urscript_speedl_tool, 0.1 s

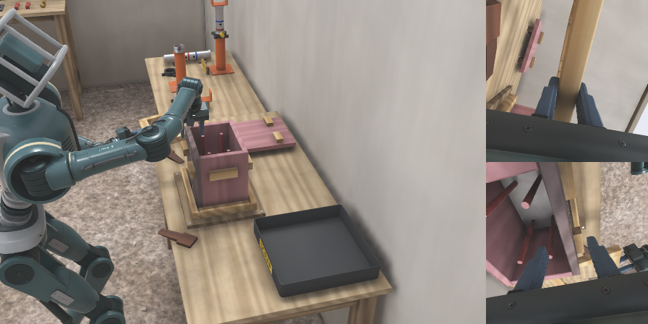R -182 938 1584, -6 96 26, -96 1 -26, 55. L -394 1103 1858, 85 -9 53, -17 -98 10, 25. Base. Camera 1241, 0 56 83, 100 0 0

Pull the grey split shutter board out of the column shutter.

speedl(in_tool([-0.022, -0.001, 0.024, 0.00, 0.00, 0.00]), a=5) # right
rq_move(128) # right
speedl(in_tool([0.127, -0.186, -0.041, 0.34, -0.32, 0.49]), a=5) # left
rq_move(255) # left
set_base([0.000, 0.000, 0.00])
